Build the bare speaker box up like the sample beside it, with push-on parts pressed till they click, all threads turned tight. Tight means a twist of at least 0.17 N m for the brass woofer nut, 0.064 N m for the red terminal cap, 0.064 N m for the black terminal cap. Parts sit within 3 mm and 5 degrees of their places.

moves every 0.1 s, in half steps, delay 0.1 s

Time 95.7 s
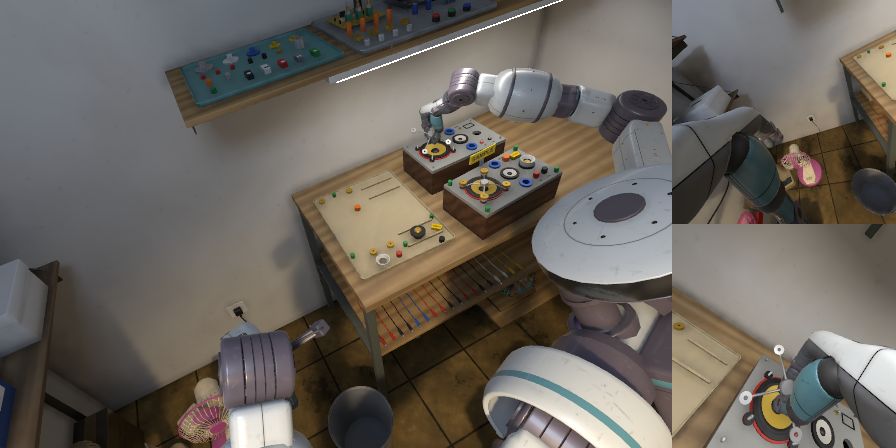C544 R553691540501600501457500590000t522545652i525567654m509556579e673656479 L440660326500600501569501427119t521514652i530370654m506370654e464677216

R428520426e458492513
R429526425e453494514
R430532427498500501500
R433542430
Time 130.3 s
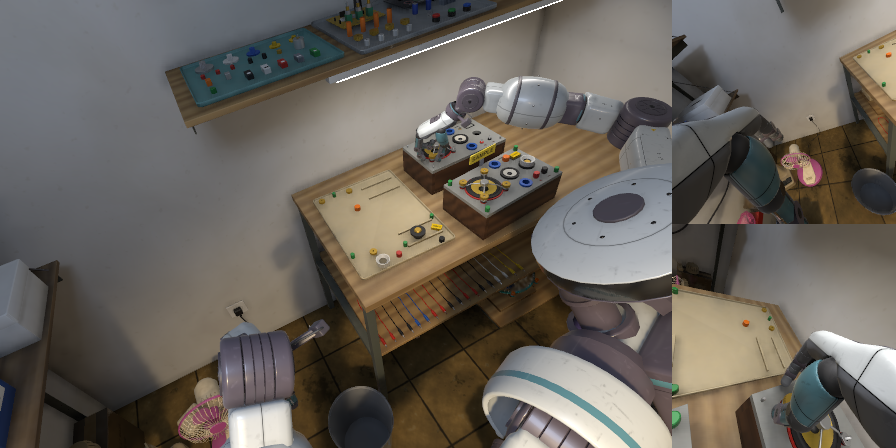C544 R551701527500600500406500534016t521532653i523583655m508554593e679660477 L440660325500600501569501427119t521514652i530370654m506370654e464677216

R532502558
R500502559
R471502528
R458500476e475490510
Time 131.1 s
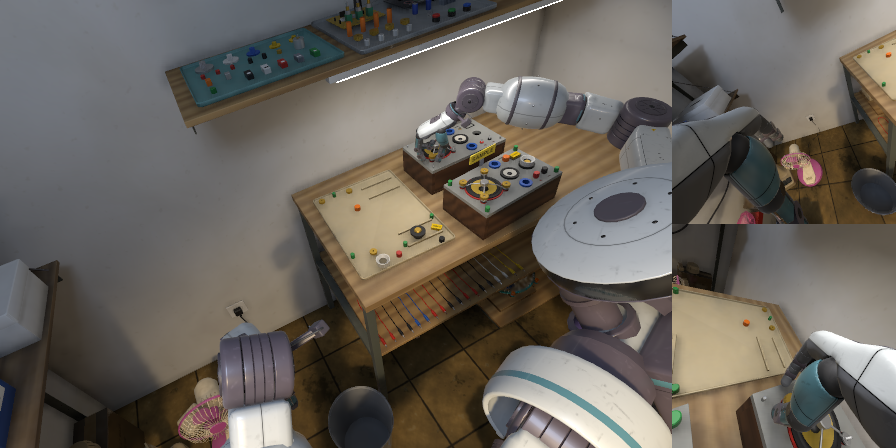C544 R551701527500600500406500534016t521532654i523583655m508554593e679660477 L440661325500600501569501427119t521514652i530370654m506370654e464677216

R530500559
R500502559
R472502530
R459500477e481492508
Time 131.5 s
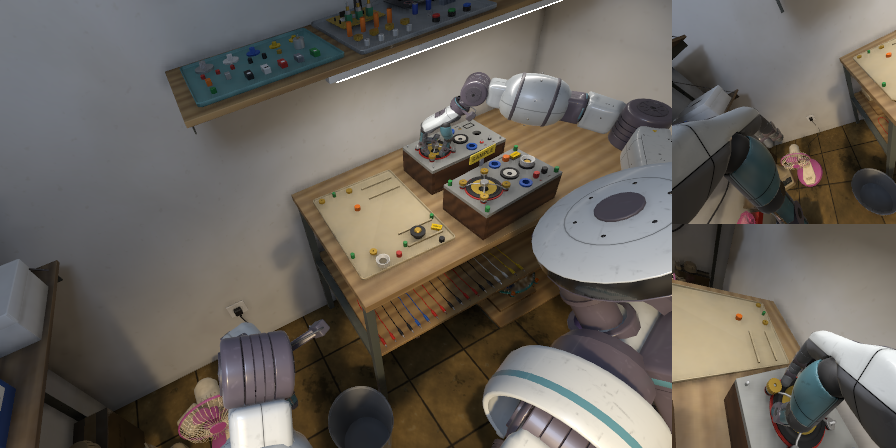C544 R555701536500600499406500534015t522533653i523583655m508554593e680661476 L440660326500600501569501427119t521514652i530370654m506370654e464677216

R470500441t499500500e502492499
R501498443e526498489
R528496470t503504500
R542504521t501501500
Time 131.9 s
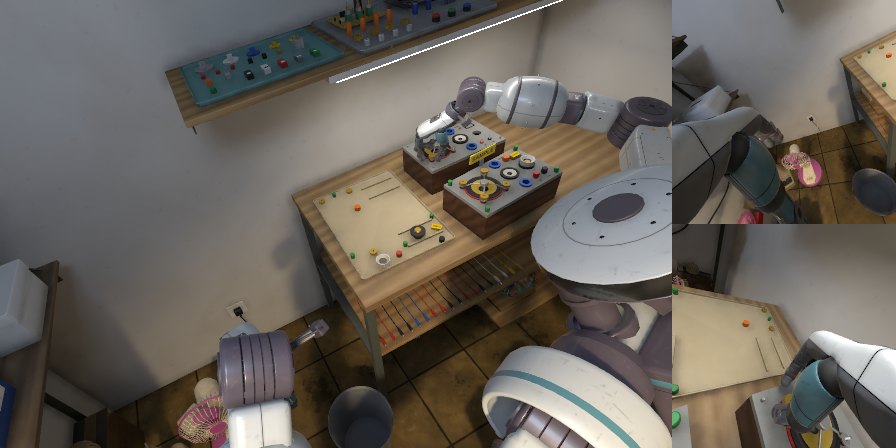C544 R551701527500600500406500534016t521532653i523583655m508554593e679660477 L440660325500600501569501427119t521514652i530370654m506370654e464677216

R530502559
R500504559
R472502530
R459500477
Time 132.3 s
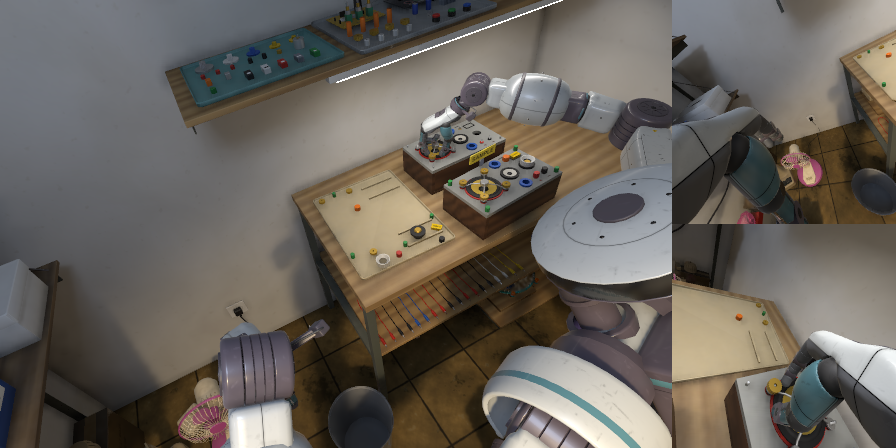C544 R555701536500600499406500534015t521533653i523583655m508554593e680661476 L440660326500600501569501427119t521514652i530370654m506370654e464677216

R468500442e500496500
R499498444e526494489
R529498472
R541500523
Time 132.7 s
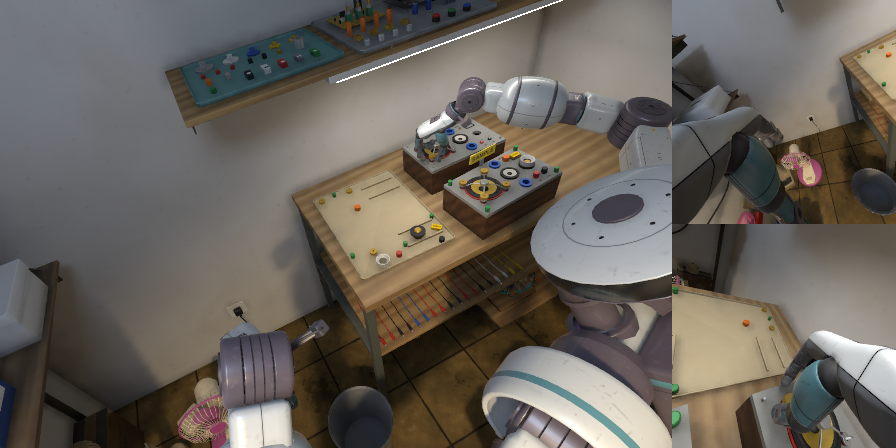C544 R551701527500600500406500534016t521532653i523583655m508554593e679660477 L440661325500600501569501427119t521514652i530370654m506370654e464677216

R530500559
R500502559
R471504528
R459500477
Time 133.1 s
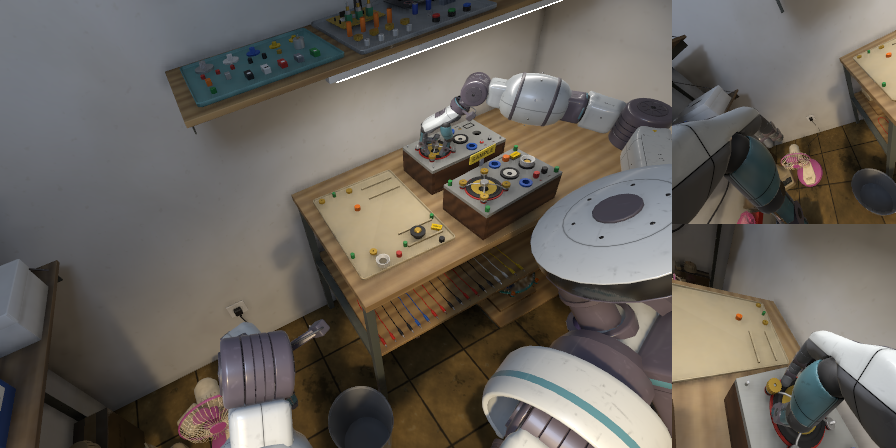C544 R555701536500600499406500534016t521532653i523583655m508554593e680661476 L440660326499600501569501427119t521514652i530370654m506370654e464677216

R468500442
R501498443e526494489
R528498470t504504500
R541498523t501502500
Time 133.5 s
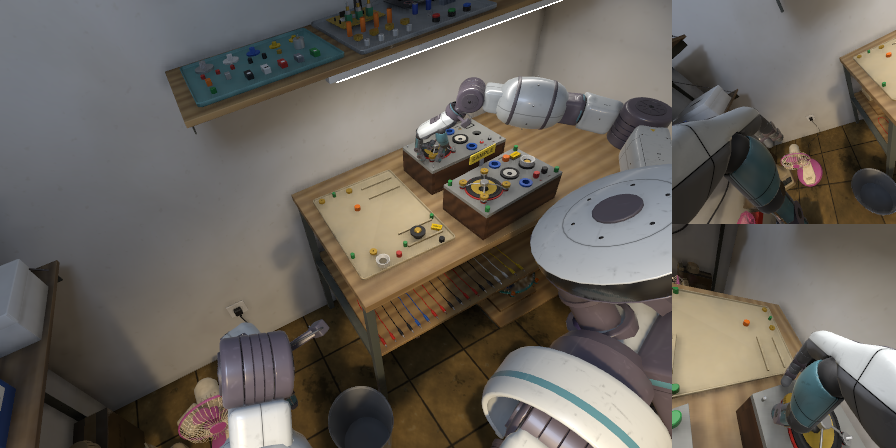C544 R551701527500600500406500534016t521532653i523583655m508554593e679660477 L440660325500600501569501427119t521514652i530370654m506370654e464677216

R530502559
R500504559
R472504530
R459500477
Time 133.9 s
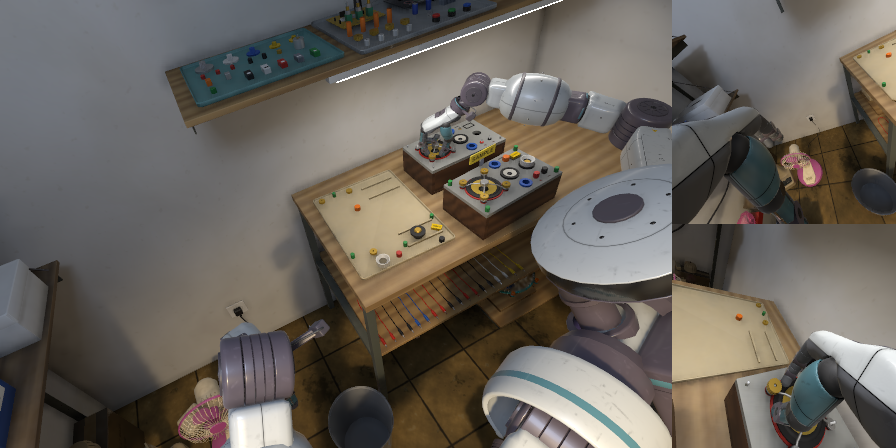C544 R555701536500600499406500534015t522533653i523582654m508554593e680661476 L440660326500600501569501427119t521514652i530370654m506370654e464677216

R468500442
R499498444t501500500e526494489
R528498470t504504500
R540498521t501501500
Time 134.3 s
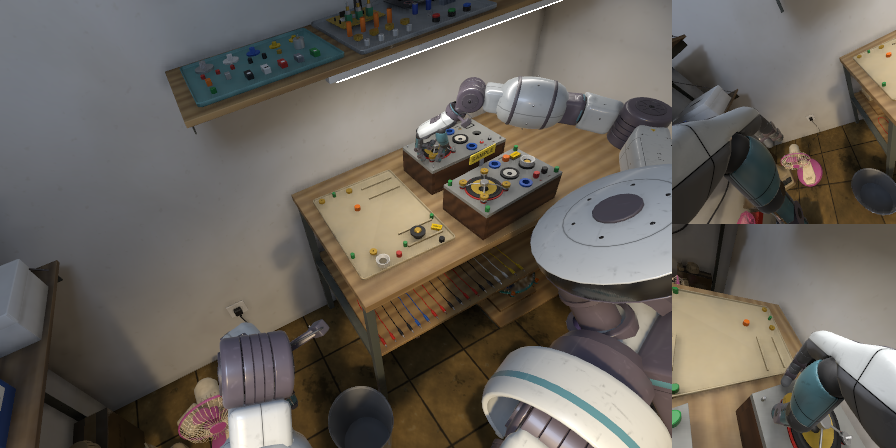C544 R551701527500600500406500534016t521532653i523583655m508554593e679660477 L440661325500600501569501427119t521514652i530370654m506370654e464677216

R530502555
R502504538i499499500
R480504500
R477498482
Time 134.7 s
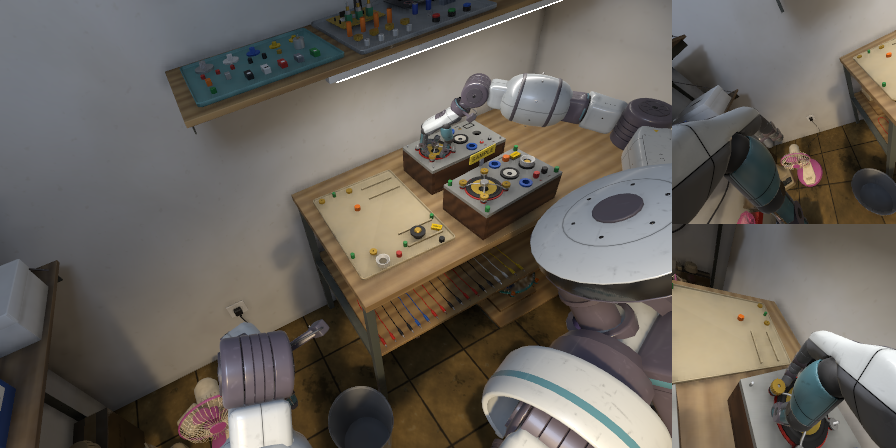C544 R555701533500600499406500534016t522533653i523583655m508554593e681661476 L440660326500600501569501427119t521514652i530370654m506370654e464677216

hold
hold
hold
hold
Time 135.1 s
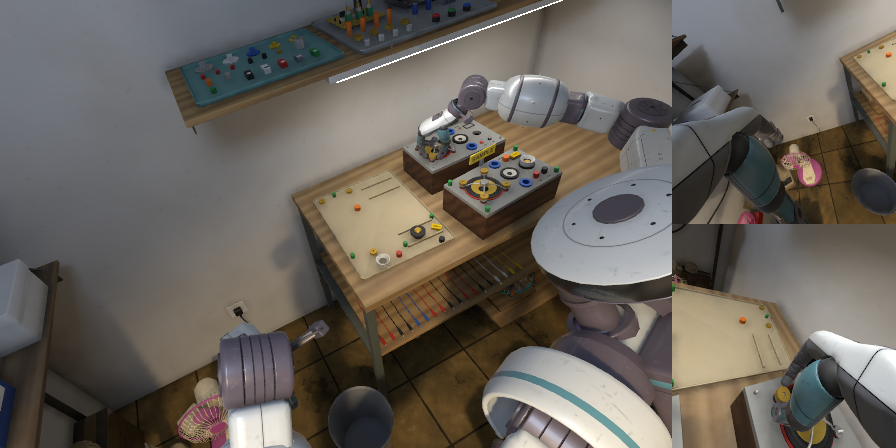C544 R553701531500600500406500534016t522533653i523584655m508554593e680661477 L440660325500600501569501427119t521514652i530370654m506370654e464677216

hold
R499490498
R500480500
R500468500
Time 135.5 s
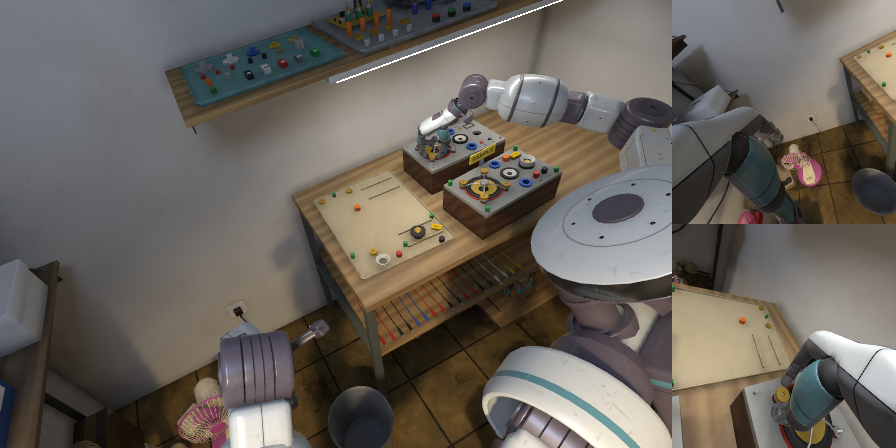C544 R553700531500600500406500534016t522533653i523584655m508554593e680660477 L440660326500600501569501427119t521514652i530370654m506370654e464677216

R498464497t500499500i500501500
R483472480t500498500i500502500e494486502
R466486460500498500500e486486505
R450500437e479492508
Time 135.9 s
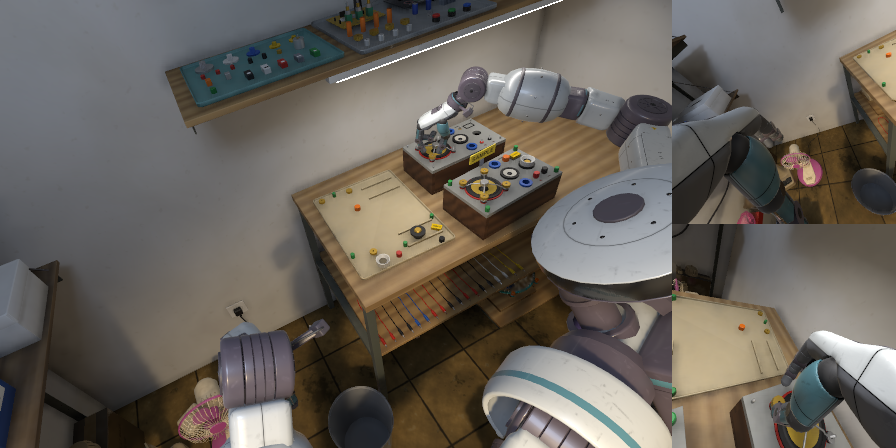C544 R551693528500600500406500534018t521532653i523585655m508555593e678659477 L440660326500600501569501427119t521514652i530370654m506370654e464677216

R439512421500496500500e475500510
R431518414500496500500e469500512
R431522414500496500500e465498513
R431520414500496500500e460494514
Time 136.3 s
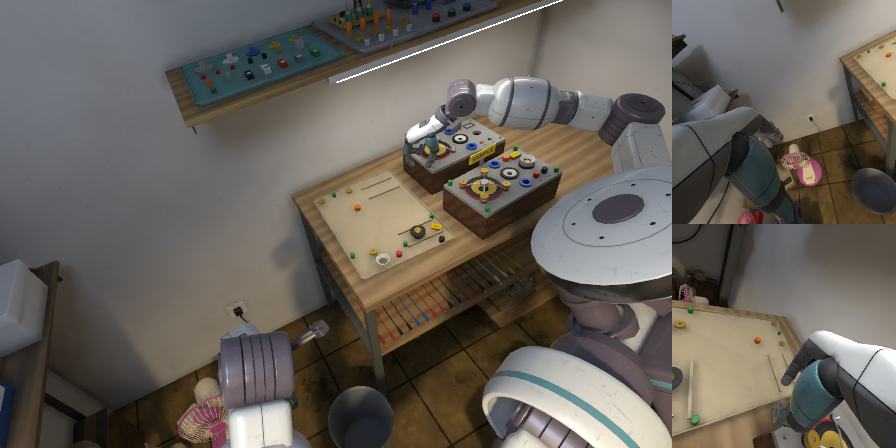C544 R538696512500600500405500532019t521531653i523585655m508555593e673658479 L440661326500600500569501427119t521514652i530370654m506370654e464677216

R433524413500496500500e456496514
R433526413498496501500e452502515
R432524416498496501500e449500514
R433526417500496500500e442502515
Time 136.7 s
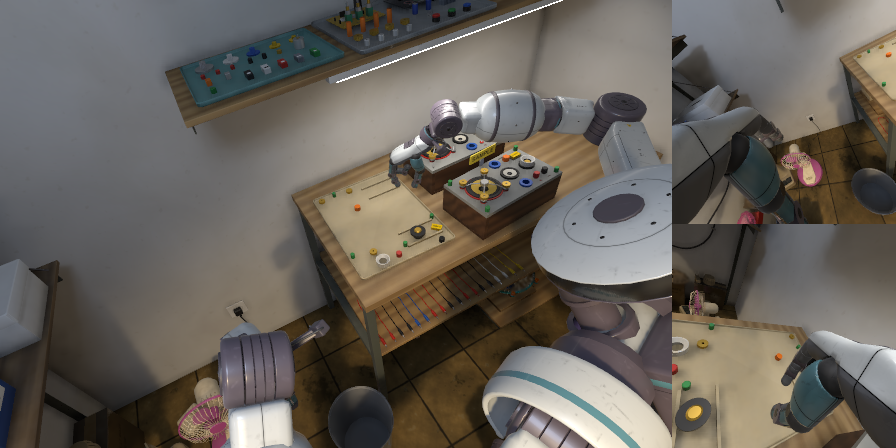C544 R523701494500600500404500529019t521531653i523585655m508555593e664657482 L440661326500600500569501427119t521514652i530370654m506370654e464677216

R432526416500496500500e439500514
R434530415498496501500e435500512
R432530416498496501500e429502511
R433532417500496500500e424508510
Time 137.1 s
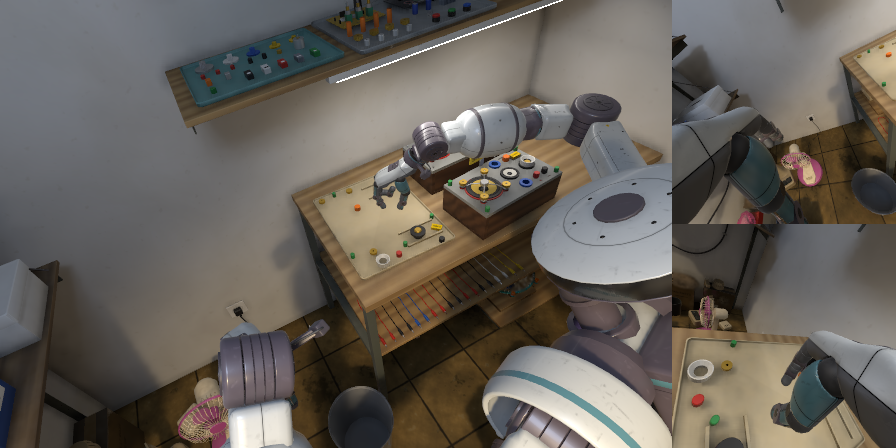C544 R509707475500600499404501526019t521531653i523585655m508555593e650657485 L440660326500600500569501427119t521514652i530370654m506370654e464677216

R436538418500496500500e421508507
R437540419e425510505
R443544428501496502500e431514503
R463550452e451520501
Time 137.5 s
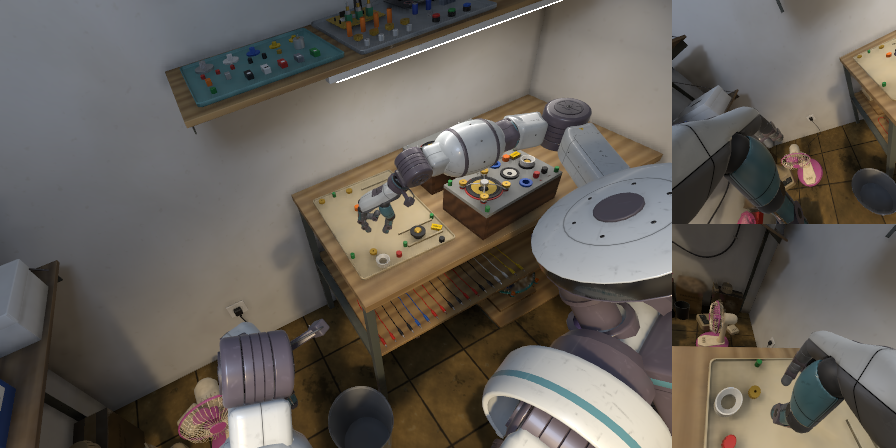C544 R496715458501600500403501524019t521531653i523585655m508555593e634658486 L440660326500600500569501427119t521514652i530370654m506370654e464677216

R484544482
R498526497
R503512500498500501500
hold
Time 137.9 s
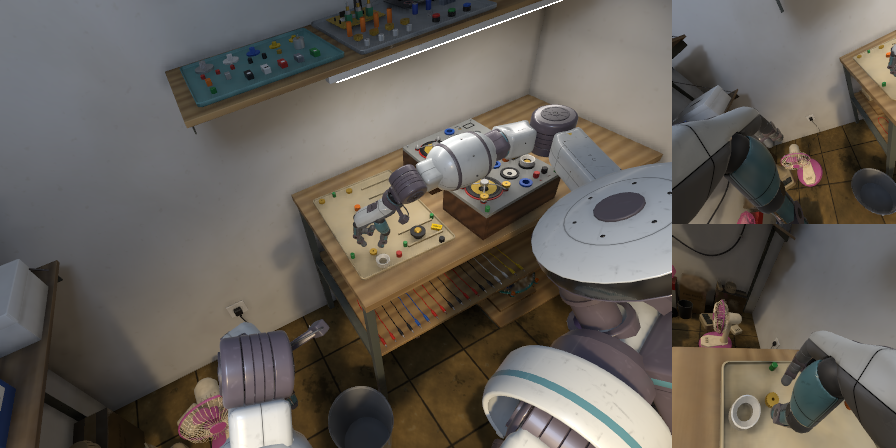C544 R492723454500600500403500523019t521531653i523585655m508555593e627662486 L440660326500600500569501427119t521514652i530370654m506370654e464677216

hold
R499512498
R499526496
R499530496
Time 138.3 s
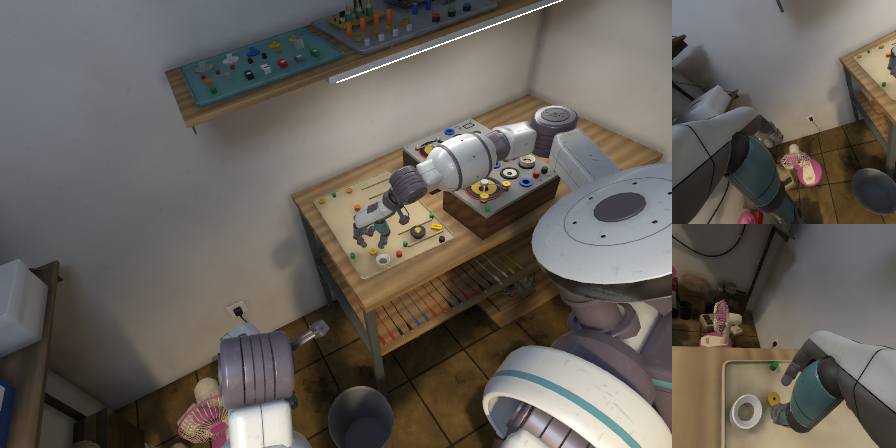C544 R492724453500600500403500523019t521531653i523585655m508555593e627663486 L440660325500600501569501427119t521514652i530370654m506370654e464677216

R500524497
R502518499
R500512500
hold
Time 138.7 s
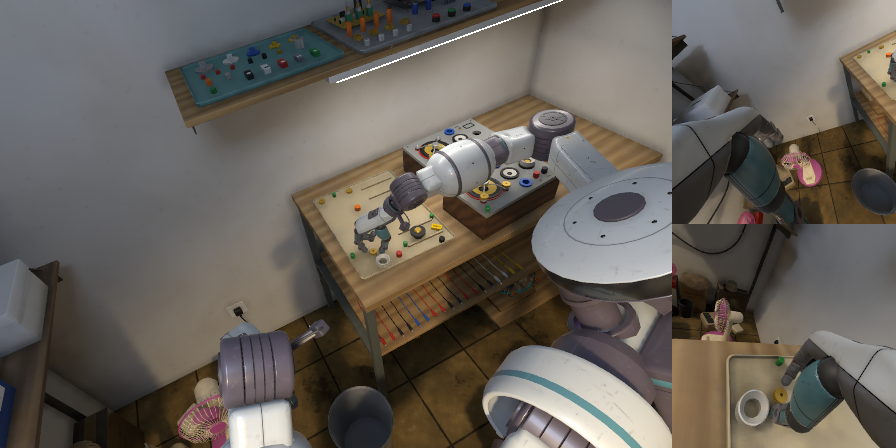C544 R492729453500600500403500523019t521531653i523585655m508555593e627666486 L440660326500600501569501427119t521514652i530370654m506370654e464677216

R500502500
Rt500503500i500497500
Rt500506500i501494500
hold
Rt500505500i501494500
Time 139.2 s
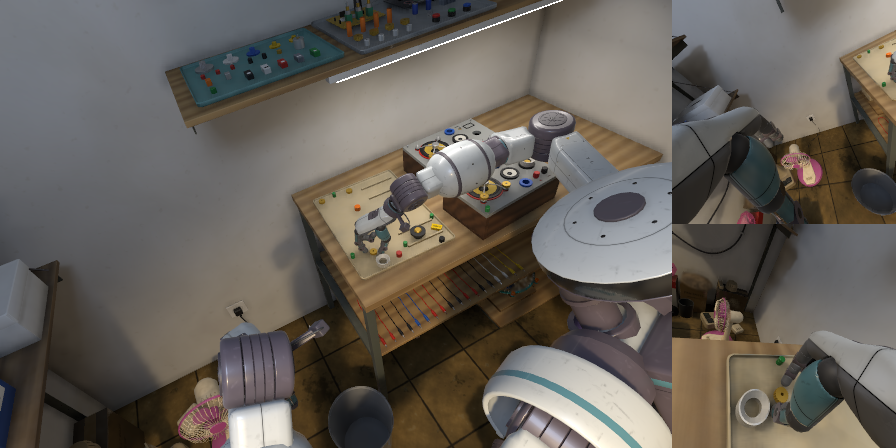C544 R492729453500600500403500523015t522533653i523583655m508555593e627666486 L440660326500600501569501427119t521514652i530370654m506370654e464677216

Rt500505500i500494500
Ri500494500
Rt500502499i500497499
Rt500505498i501495498m500500497
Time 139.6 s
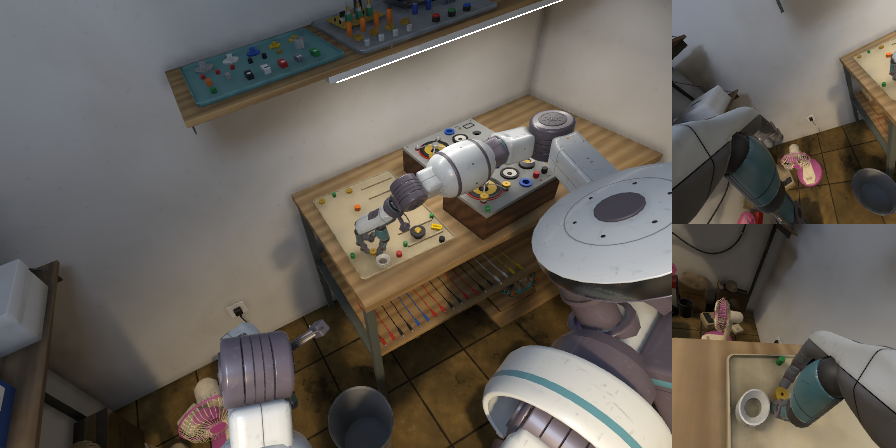C544 R492729453500600500403500523008t522537654i523578656m508555593e627666486 L440660326500600501569501427119t521514652i530370654m506370654e464677216

R500500500t500507498i501494498m500499496
R500494500t500508498i501493498
R500488500m500500496
R500482500m500500496
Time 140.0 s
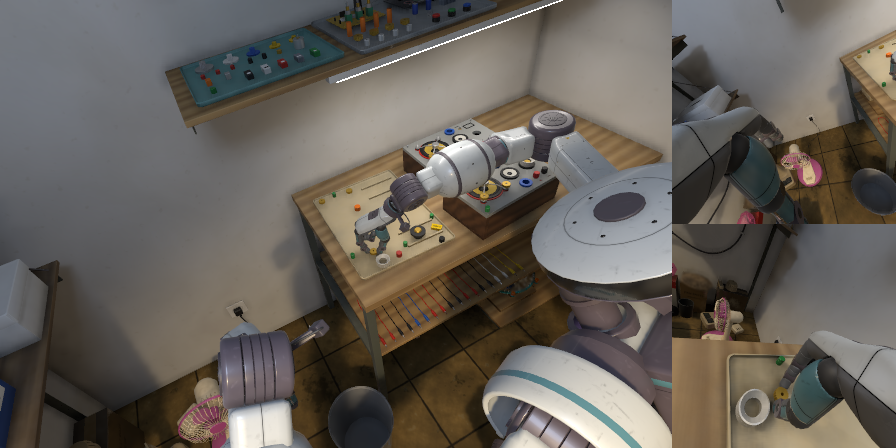C544 R492729453500600500403500523007t522538653i524577655m508554589e627666486 L440660326500600501569501427119t521514652i530370654m506370654e464677216

R500476500m500500496e500482500
R500470500m500500496e500478500
R500470500
R500482500m500500496
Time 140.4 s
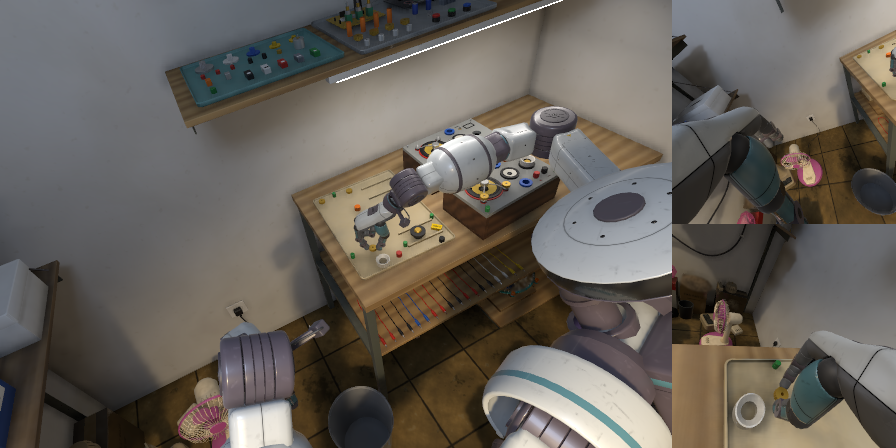C544 R492724453500600500403500523007t522538653i524577655m509554585e627663486 L440660326500600501569501427119t521514652i530370654m506370654e464677216

hold
R500500500m500500497
hold
Rm500501498
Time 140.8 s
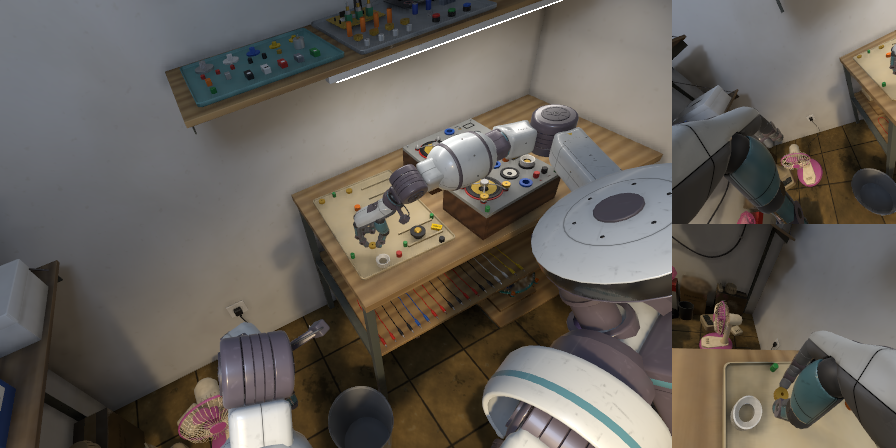C544 R492722453500600500403500523007t522538653i524577655m509554580e627662486 L440660326500600501569501427119t521514652i530370654m506370654e464677216

hold
hold
R502500499
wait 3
R512482516
R524466537
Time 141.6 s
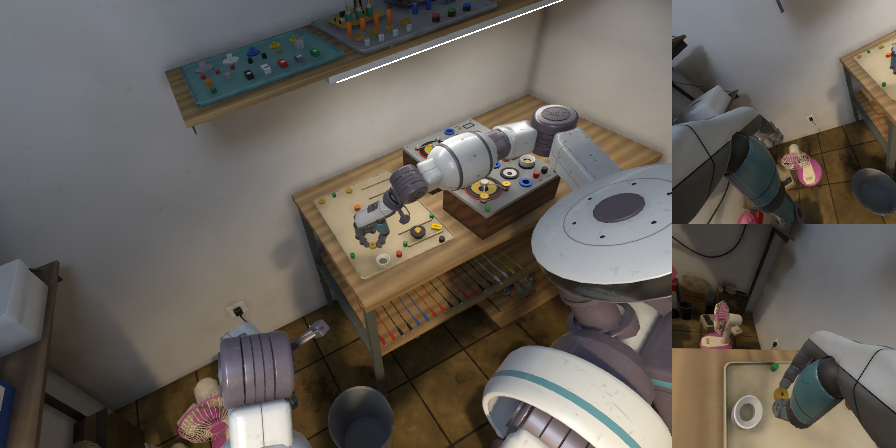C544 R493722453500600500403500523007t522538653i524577655m509555579e627662486 L440660326500600501569501427119t521514652i530370654m506370654e464677216

R540454560500502500500
R551454574e569480497
R555456584500504500500e573480495
R556458585e569484493
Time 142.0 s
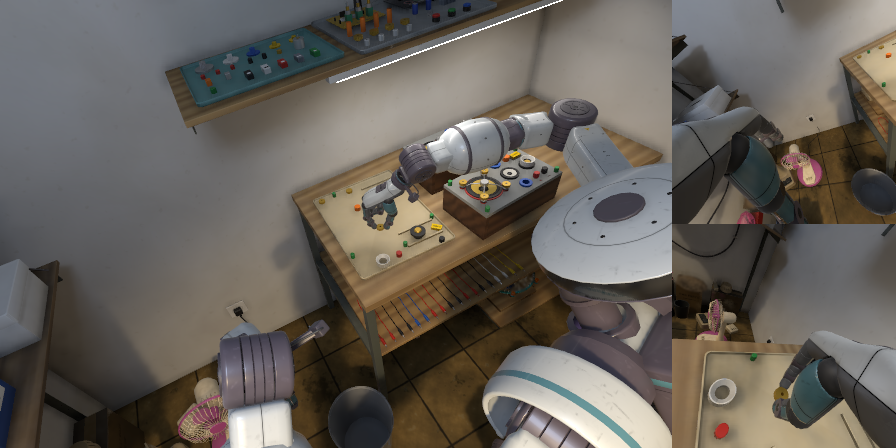C544 R501712467500600500403500524007t522538653i524577655m509555579e638659486 L440660326500600501569501427119t521514652i530370654m506370654e464677216

R559462586499502498500
R557460587500502500500
R557462587500504500500
R558464589e553494489
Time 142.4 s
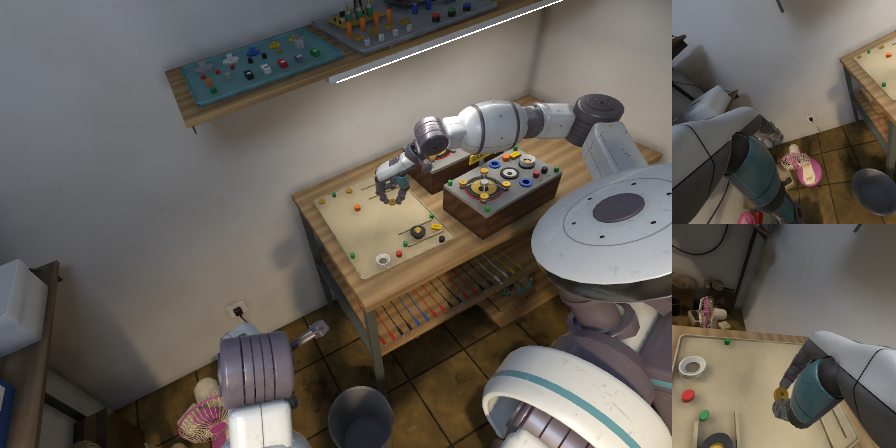C544 R514704485500600500403500526007t522538653i524577655m509555579e652657485 L440660326500600501569501427119t521514652i530370654m506370654e464677216

R558466589e548490488
R558468589500502500500e543494489
R558468589500504500500e539500489
R560472590e535498490
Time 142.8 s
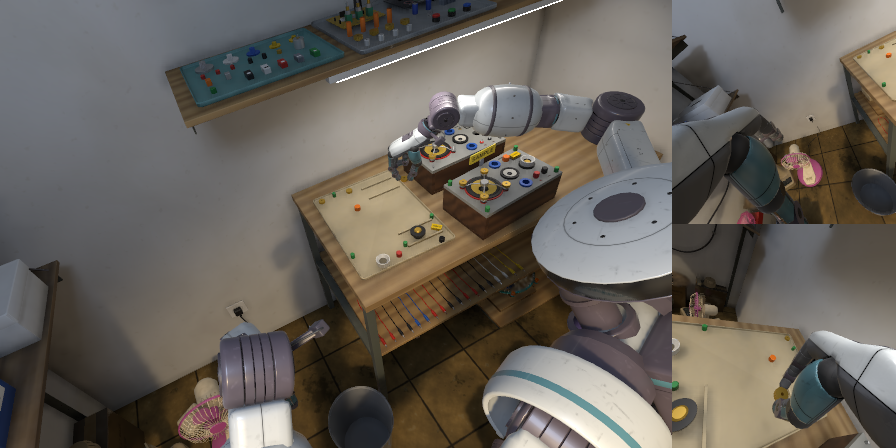C544 R526697504499600499404500528007t522538653i524577655m509555579e663656482 L440661325500600501569501427119t521514652i530370654m506370654e464677216

R558470589502504499500
R558472589
R560474590
R561476592500502500500
